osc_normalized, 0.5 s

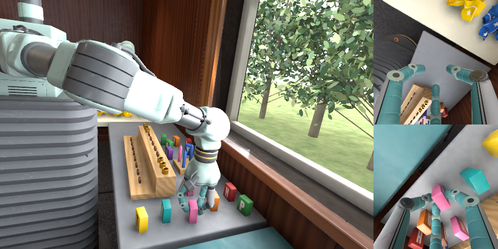R 475 -444 41, -1 0 -100, -25 97 1, 21, tips 0 -13 147, 24 14 149, -11 8 146. L 364 397 204, 0 0 -100, 54 84 0, 49, tips 0 33 146, 28 -17 147, -28 -17 147. Base. Camera 230 -884 427, 37 88 -29, 93 -36 11

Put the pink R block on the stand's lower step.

[-0.062, 0.253, 0.498, 0.002, -0.002, 0.061, 0.91, 0.000, 0.000, 0.000, 0.000, 0.000, 0.000, 0.000, 0.000, 0.000, 0.000, 0.000, 0.000, 0.000, 0.000, 0.000, 0.30, 0.000, 0.000, 0.000, 0.000, 0.000, 0.000, 0.000, 0.000, 0.000, 0.000, 0.000, 0.000]
